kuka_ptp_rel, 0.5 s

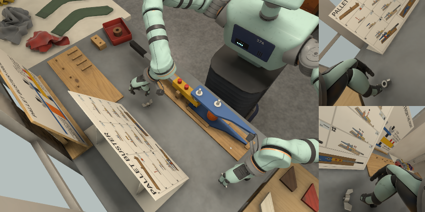R joints 126 55 -110 95 -130 102 -93, 610 -208 919, 0 0 -100, 57 -82 0, 26, tips 13 12 104, 13 66 105, 5 37 62. L joints 78 69 -48 94 95 -77 46, 643 254 909, 0 0 -100, -95 32 0, 18, tips 13 -18 104, 13 -61 105, 5 -37 63. Torso joints 142. Base. Camera 898 191 1669, -35 -35 -87, -69 73 -1

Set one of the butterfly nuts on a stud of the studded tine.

R: PTP_REL {A1 -1.65, A2 -0.53, A3 -0.12, A4 0.18, A5 -0.77, A6 -1.10, A7 1.78}
R: GRIP(26.6)
L: PTP_REL {A1 0.02, A2 -0.05, A3 -0.02, A4 -0.06, A5 -0.01, A6 -0.01, A7 -0.01}
L: GRIP(17.8)
